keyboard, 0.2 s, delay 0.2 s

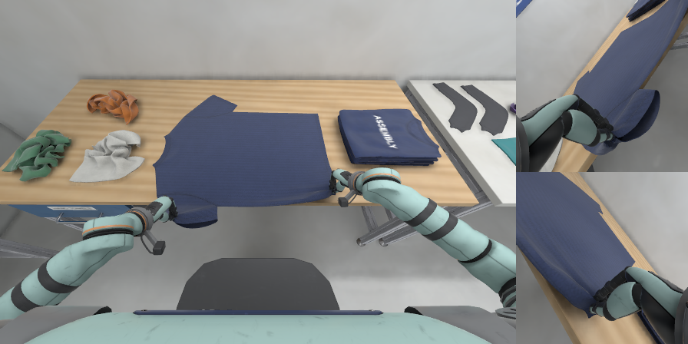R 254 566 304, 0 100 -1, -23 1 97, 0, tips 13 30 105, 18 41 105, 4 42 106. L -249 534 200, 0 100 8, -20 8 -98, 0, tips 11 -33 105, 18 -39 105, 4 -40 105. Base. Head 0 53. Camera 1414, 0 84 55, 100 0 0

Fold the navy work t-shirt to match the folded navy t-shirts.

R> d1 r4 w4 k2 e1 L> d1 r14 w16 q1
